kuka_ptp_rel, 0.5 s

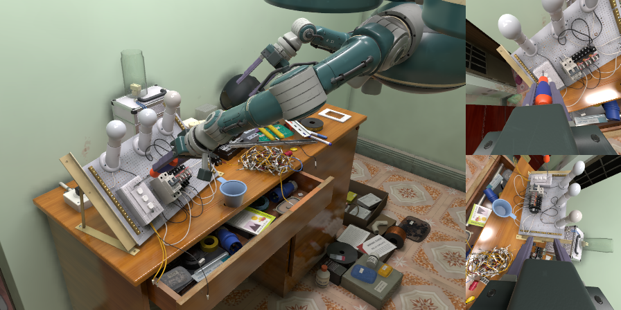R joints 53 8 -57 88 -137 64 128, 439 96 431, 44 57 -69, 75 19 63, 42. L joints 19 83 -54 92 -154 17 -143, 399 464 343, 73 14 -67, -17 -91 -37, 25. Torso joints 685. Camera -317 1025 909, 56 -65 -51, -75 -66 0

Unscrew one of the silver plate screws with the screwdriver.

L: PTP_REL {A1 0.59, A2 -0.98, A3 -0.32, A4 -1.26, A5 0.86, A6 -0.27, A7 -1.43}
L: GRIP(0.0)
